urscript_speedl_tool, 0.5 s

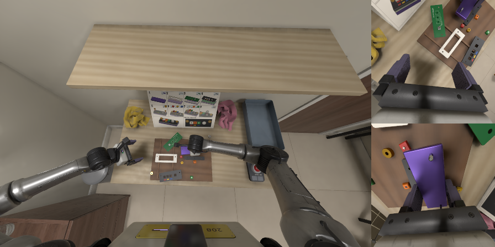R 48 777 129, -1 100 0, -9 -1 100, 52. L -265 669 103, 56 77 30, 47 0 -88, 94. Base. Head 0 69. Camera 832, 0 93 36, 100 0 0

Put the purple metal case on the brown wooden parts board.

speedl(in_tool([0.020, 0.021, 0.001, 0.00, -0.02, 0.19]), a=5) # right
rq_move(142) # right
speedl(in_tool([0.000, 0.000, 0.000, 0.00, 0.00, 0.00]), a=5) # left
rq_move(0) # left
set_base([0.000, 0.000, 0.000])
set_head([0.00, 0.00])
